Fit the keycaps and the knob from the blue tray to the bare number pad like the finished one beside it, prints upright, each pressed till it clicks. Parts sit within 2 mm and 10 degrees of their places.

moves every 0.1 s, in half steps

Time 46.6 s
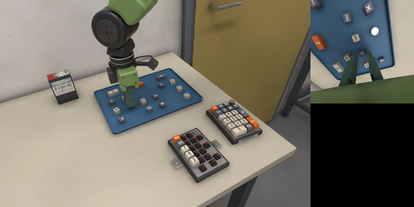C541 R474613382500600500535500406026e556473354

R500520500
R500506500500500500474
hold
hold
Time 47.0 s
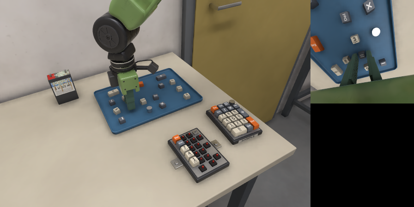C541 R474615382500600500534500406018e555474354

hold
hold
hold
hold
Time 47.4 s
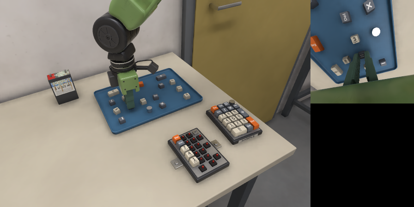C541 R474615382500600500534500406014e554474354

R500492500
R500482498500498500500
R510472492500488500500
R522466482500474500500
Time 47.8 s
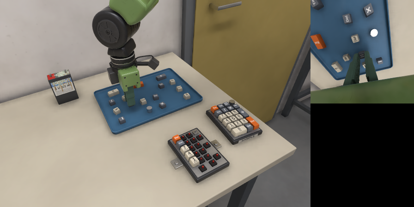C541 R475612381500600500538500407014e556472354

R539464469500456500500
R553470458500438500500
R561480451500430500500
R564492447500426500500
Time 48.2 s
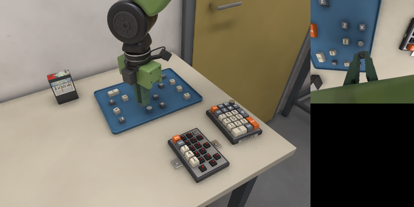C541 R487605371500600500577501436014e565462348

R564500447500424500500
R564500447500424498500
R564500447500426498500
R564500447498426498500
